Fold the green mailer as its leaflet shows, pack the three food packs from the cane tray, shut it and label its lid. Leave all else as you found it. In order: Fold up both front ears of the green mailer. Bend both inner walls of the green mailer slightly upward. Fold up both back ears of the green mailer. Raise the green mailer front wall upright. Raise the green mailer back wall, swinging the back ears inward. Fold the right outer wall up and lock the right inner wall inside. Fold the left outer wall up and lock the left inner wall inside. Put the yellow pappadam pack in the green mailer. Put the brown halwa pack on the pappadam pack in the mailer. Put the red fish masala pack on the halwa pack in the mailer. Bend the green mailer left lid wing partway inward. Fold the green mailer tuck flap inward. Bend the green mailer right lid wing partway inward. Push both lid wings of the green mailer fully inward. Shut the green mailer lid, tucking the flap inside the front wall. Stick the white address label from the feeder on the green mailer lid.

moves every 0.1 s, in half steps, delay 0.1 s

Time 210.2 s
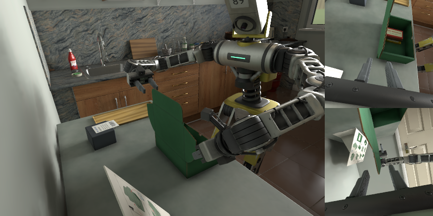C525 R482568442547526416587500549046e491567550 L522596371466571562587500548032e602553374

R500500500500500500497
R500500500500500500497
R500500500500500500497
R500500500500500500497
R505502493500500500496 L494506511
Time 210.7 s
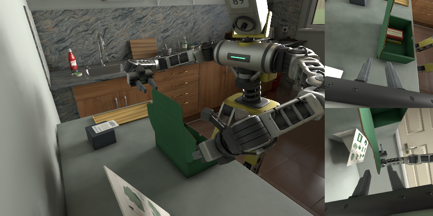C525 R482568442547526416587500549038e491567550 L522596371466571562587500548032e602553374

R513508477 L483514533e500500500
R519512465500500498500 L474522549e500502502
R520512463 L473522553
R521510465 L474522551
R519508467 L477520544
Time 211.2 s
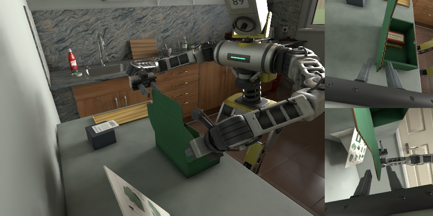C525 R487571434547526416587499549036e491569545 L516601383466571562587500548032e601554375

R515508474 L482514531
hold
L498500502
hold
R500500500500500500464 L502500500500500498468
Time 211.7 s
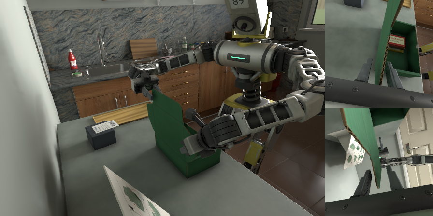C525 R489572431547526416587499549036e491570543 L513603387466571562587500548032e600555375

hold
L500500500500500500500
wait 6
L500498500
hold
hold
R504500501492500512500e500494510 L502498500500484500500
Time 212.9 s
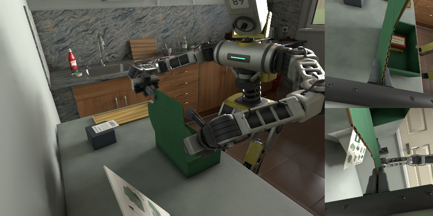C525 R489572431547526416587500549002e491570543 L514603387466571562587499548002e600555375

R509500504485500526500 L502498502500468500500
R511502506481500535500 L505500503500462500500
R512502508482500537500 L505500505502462500500
R512504508480500539500 L505500505502462498500e543482489
R512506508477500542500 L505500505502464498500
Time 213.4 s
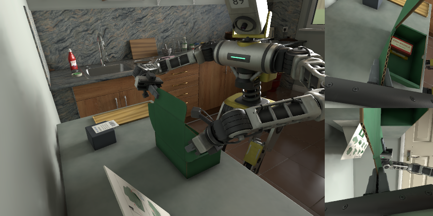C525 R492572432540524412583532546002e492571548 L515603387448571547567500574002e614553371

R511508506473500547500 L503500505502462498500
R511510506472500549500 L503500505502462498500
R512514508471500554500 L503500505502462498500
R511516506468500558500 L503500505501462496500
R511520506465500563500 L501500506501462496500e504454501
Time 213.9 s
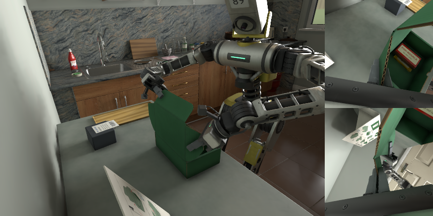C525 R495575434530516406556576531002e496578554 L515603389434570527538501593002e622547370

R511522504463502565500 L501500506501464496500
R509526502464502567500 L501500506501464496500
R506528501462500568500 L501500506501464496500
R502530500462500570500e554568486 L501500506502478498500
R500530498462502570500e556566475 L498500502502492498500
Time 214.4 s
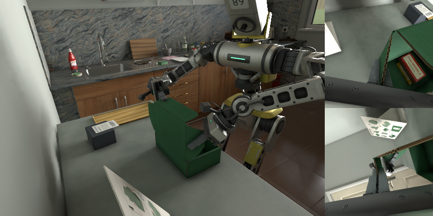C525 R497580435525499403498600498002e507595555 L516603390429570506509500600002e621539371

R497530495462502570500
R494530493462502568500
R492528492465502563500
R492524492469502556500
R494518493481502533500
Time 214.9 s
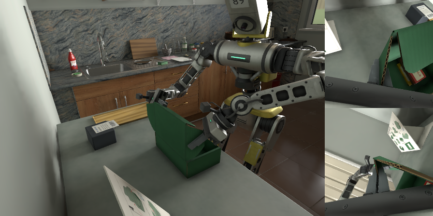C525 R495585434530483406443575468002e519609543 L516603390429570506509500600002e620539371

R499512496497500507500
R506500501519500467500e486486530
R511490504539500434500
R511482504545500418500
R509480502547500416500
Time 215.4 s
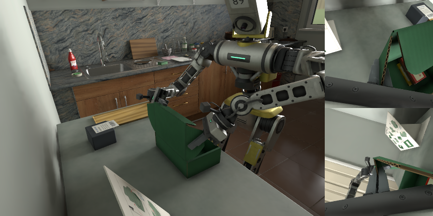C525 R496583435525491404471594484002e514603551 L516603390430571506509500600002e620539371

R504478501549498415500e431412538
R502478500546498420528e436410524
R502488500530498448500e461444511
R502498500
hold
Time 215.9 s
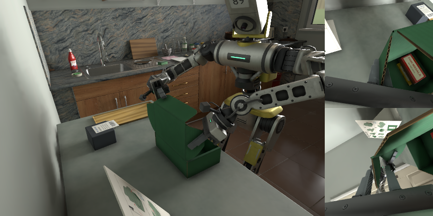C525 R497579435525507403524596513030e502587557 L516603390430571506509500600002e620539371

R497496507500500500500
R487492542505500493500 L500500500
R475490579510496490500
R466504596507486513500
R463522590501476543500
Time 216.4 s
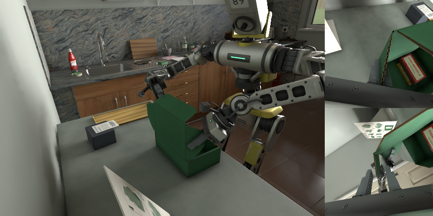C525 R492578449529512405523596519030e504583566 L516603390430571506509500600002e620539371

R461536582498470564500
R461540574498466572500e501486512
R464540561496464573500
R468536548494462573503
R474534528494462573500
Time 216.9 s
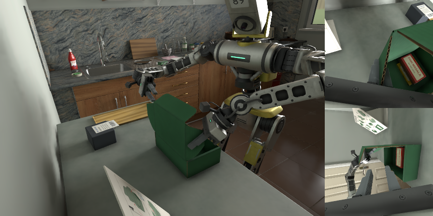C525 R482587467543532415457589512033e504581568 L516603390430571506509500600002e620538371

R476528513493460571500
R481524496493458569500
R482522483493458569500
R485520470493456569500
R486516464492456567500
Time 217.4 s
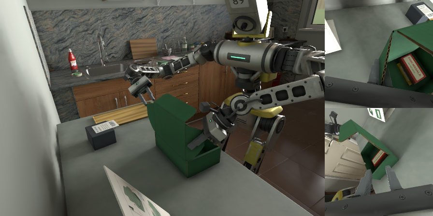C525 R477594465544556430413544480033e499581557 L516603390430571506509500600002e620538371

R487514460492456567500
R490516455491458563500
R508522443493472543500
R528530432497486521500e497510458
R534532433e500512461
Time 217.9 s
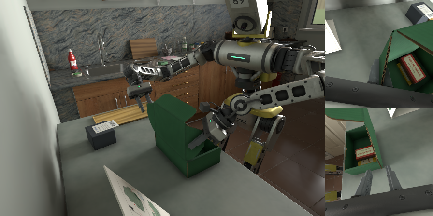C525 R478600451536570438413502452033e495581544 L516603390430571506509500600002e620538371

R530526442500500502467
R519514465
R508504488
hold
hold
hold
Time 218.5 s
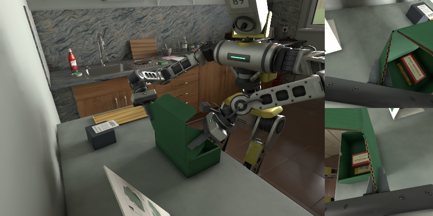C525 R482603443535571439413501452002e496583539 L516603390430571506508500600002e620539371

R506502501500516500500 L499500504500484500500
R506502501500532500500 L499500506500468498500
R509502502500542500500 L498500511500456498500
R509502502502548500500 L496500511500450498500
R509502502502554500500 L495500513500444498500
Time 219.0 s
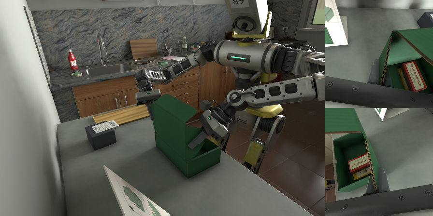C525 R483603443516571431402500478002e498585547 L516603391431571484478500598002e616543371

R511502502502562500500 L495500513500438500500
R510504500502566500500 L493500514500438500500e415506523
R512504497502566500500 L492500512500442500500e412500530
R511504495502566500500 L492500510502446500500
R511504495502566500500 L494500510500458500500
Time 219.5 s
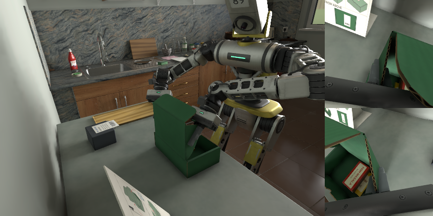C525 R486603443474571434407500537002e501589547 L515603393450571450429500571002e596545377

R509504494502566500500 L499500504500500500500
R507502492500568500500 L502500500502544500500
R508502492500568500500 L505500495502566500500e587488466
R507502492500568500500 L505500493502568500500
R505502493500566500500 L505502493502568498500
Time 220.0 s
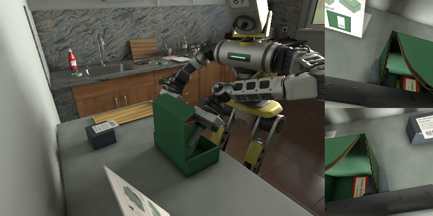C525 R488603441441571462445500584002e506597525 L515603392437571469456500590002e609544372

R505502493500562500500 L505502493502564498500
R503502493500550500500e529508426 L504502491502554498500e542476495
R501500494500538500500e577542432 L503502493500544498500e521466502
R500502498500530500500e611560437 L503502493500538498500
R499502506500500500500e582550482 L501502494500526500500
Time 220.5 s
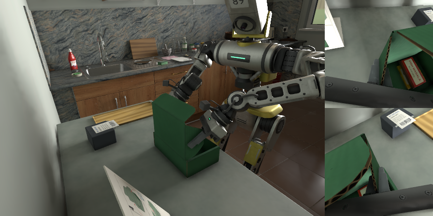C525 R489603439430571489485500599002e522604505 L516603391430571503504499600002e620538371

R496504511500460500500e523534540
R493504514500438498500 L499502496
R492504512502434498500
R492504510502434500500
R492504510502434500500
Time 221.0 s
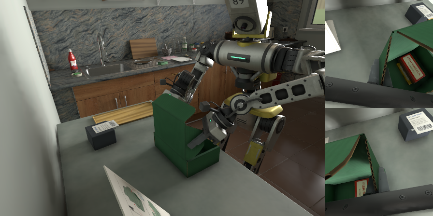C525 R488603442445571456438500579002e522610521 L516603390430571507509499600002e620537371

R492504508502434500500
R493504508502436500518 L500502498500500498518
R497504505500458500500
R497498503500484500500
R500498500
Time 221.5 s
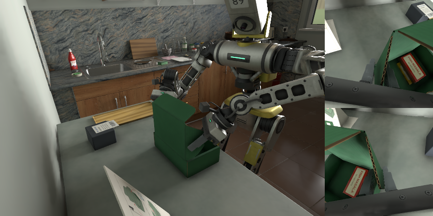C525 R486603443469571437411501545020e516607534 L516603390430571507509500600020e619537371

R500498500500500500520 L500498500500500500520
R500500500
R500500502500500500508 L502500500500500500508
R503494516500490500500 L515496495500510500500
R507488533500476500500 L532488489500524500500
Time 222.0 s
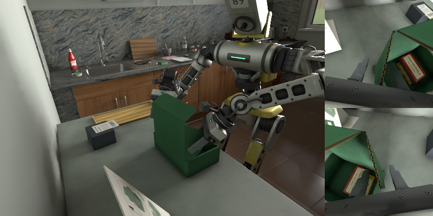C525 R486603444470571436410501543048e516607536 L517603390431572509512499599048e621537371

R509482543500468500500 L542480485500530500500
R510480547500464500508 L544480486500534500508e560538495
R509480549500458500500 L548482483500542500500e554556496
R506480554500452498500 L552482476500550500500
R489490535498446498500 L527490474502558502500
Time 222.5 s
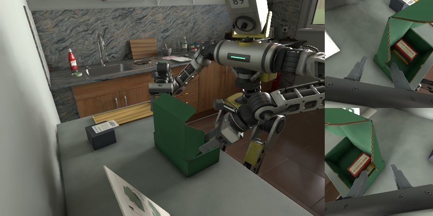C525 R489597457495571430400501508056e512601550 L530597385438572532545499589056e635545370

R468510503496440499500 L483508471503562503500
R453522482493444497500 L457522471505558505500
R456522477495452497500 L456524477505548505500
R462520478496458499500 L460520478503542503500
R474516473496464501500 L463516490501534504500
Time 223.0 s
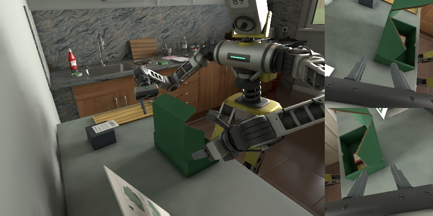C525 R479601455530568433408502461056e504595542 L522601378458567561582498558056e610553372

R500512461498478500500 L465512520500522502500
R528506453498490500500 L475506546500510502500e475500508
R547502455493498497500 L489502562505502503500e509500496
R551500460489500494497 L493500563510500506497e521504493
R546502459488502492497 L489500560514500507497
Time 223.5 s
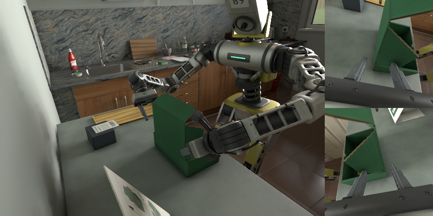C525 R485603444538563433413501451055e505597534 L516603389463564568588499548053e604555374

R535500455486500493485 L479500552514498507487
R521502454486500493500 L470502541512498508500
R509502459490500494486 L470500529510500506486e482528512
R500502473495500497500 L478500511
R495500487498500498490 L488502501502500502487
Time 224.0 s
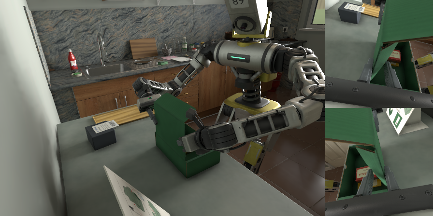C525 R490603434541555427413501451027e508599528 L510603398460555573587499548027e601561376

R492500493500502500486 L489502496
R491500496500502500483 L491502496500500500493
R491500496500500500500 L490500494500500500486
R491500496 L493500495
hold
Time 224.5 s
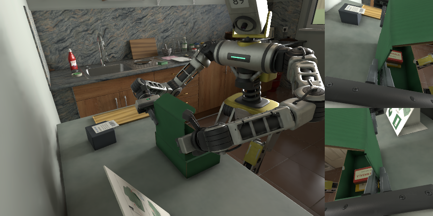C525 R488603432542554428413501450006e507598526 L508603398461554574588499547007e598561377

L498500498
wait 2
R507500505500502500531 L507500503500496500530
R513500513500502500540 L519500504498496498540
R510500535507502505540 L535500490493498495540
R495500552512502508512 L540500469489500494514
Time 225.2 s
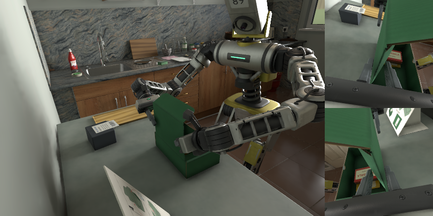C525 R490603435542555428413501451054e507599529 L510603398460556573588499548052e602560375

R473500555514502507500 L533500448486500493500
R456500553514500507500 L523498436486500493500e499480496
R448500561508500507500 L525498427e500482498
R448502571502500508495 L533490429495500497500
R443504568495504526500 L525454456493502497500
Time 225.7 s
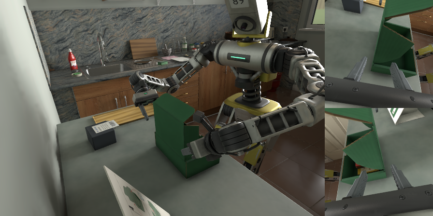C525 R480603450537565433412500452055e504595539 L519603382463564567587499549057e605556374

R436506555489508543495 L508414488487504497497
R434508545485510554500 L494394511485506495500
R437508539484510559495 L490390521485506495500e493432504
R438508534485512561500 L488392527485506495500
R438506534485512561495 L485392532483506496500
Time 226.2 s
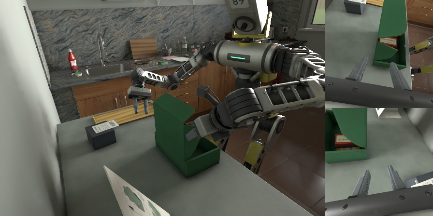C525 R464605464502565424419457461042e509597556 L520579381468573560589502545054e604541374

R438502534485510561500 L478400540480504492500
R438502536485510561494e548524532 L468414552479502490495
R438502536482512559500 L458452571477498487500
R438500536482512559495 L449492583476492485493e447458538
R440500536484512559500 L444526588478490484500e442470544
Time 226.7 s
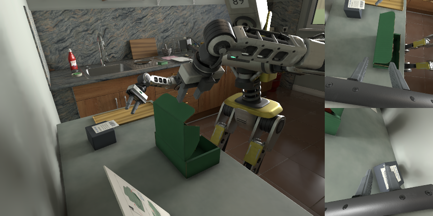C525 R447606473462543418452415478026e522603564 L512558396476586544590502543047e593527382

R446498534486510556500 L448540579480490486500
R466500522492508537500 L470530550488494490500
L489510517
R500498500
hold
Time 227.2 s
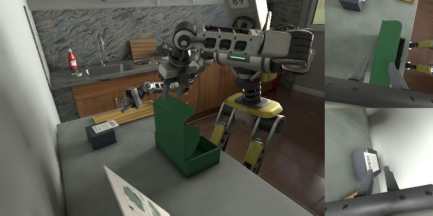C525 R438605479446521419482403487026e526606564 L503564409482593533587500548047e584524388

L500504500
L498530500
L496556499500500500504
L496558499
L500546500
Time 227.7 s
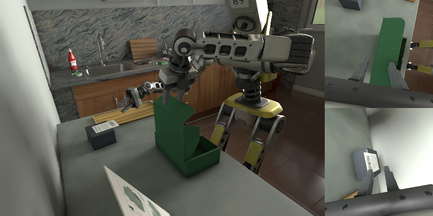C525 R438605479446521419481403487026e526606564 L502572409482593533588500548051e584529387

L502540502e505512493
L502542502500500500490
L509532504
L521522510500500500491
L533518517
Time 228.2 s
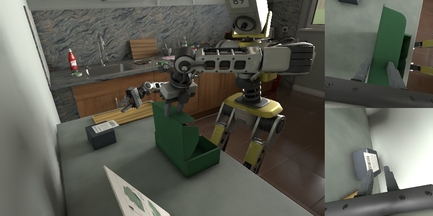C525 R438605479446521418481403487026e527606564 L504581410482593533588500548038e586532384

L544522523
L549528526e542500476
L551534526497500503500e542496478
L548538524494500510500
L546544523489500517500
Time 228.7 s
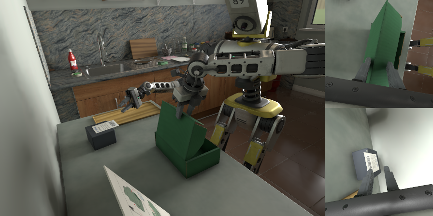C525 R438605479446521418481403487026e526606564 L516587416480593532587503549038e597532378

L542548522485500524500
L539548520482500529497
L535550519483502533500
L533552517483502533496
L528552514484500530500
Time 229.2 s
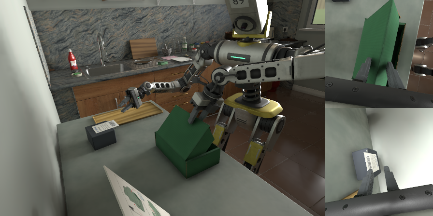C525 R438605479446521418481403487026e526606564 L526599422456588519583532546035e610534373

L525548513487500525503
L523542513491500514500
L523534513497500505512
L521532514502500498500
L523536511504500491506e498510498
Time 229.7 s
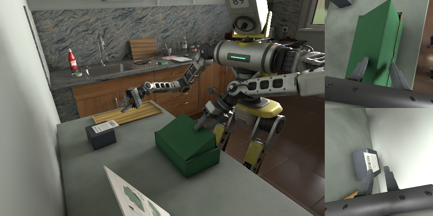C525 R438605479446521418481403487026e526606564 L533610426443581512577548543052e613543371

L519538510507500486500e488504503
L512536508509500484500
L508534507509500486500
L505528503506500490500
L502516502
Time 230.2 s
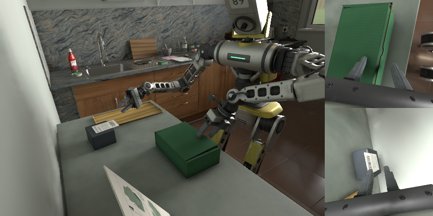C525 R438605479446521419481403487026e526606564 L536620428453586517582536545058e610544372

L500502500
L500476500500500498500
L500450500
L500436500
L500438498
